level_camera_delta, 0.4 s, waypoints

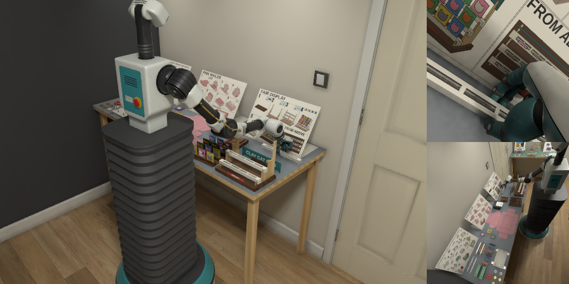R 375 980 1729, 0 100 0, 72 0 70, 18, tips 15 29 124, 24 63 125, 6 63 125, -10 40 65, -21 39 58. Base. Camera 1798, 0 47 88, 100 0 0

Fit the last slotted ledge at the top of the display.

R498499498500500500484t501514496i499493498m500494498r500500496l501500496 B500500500
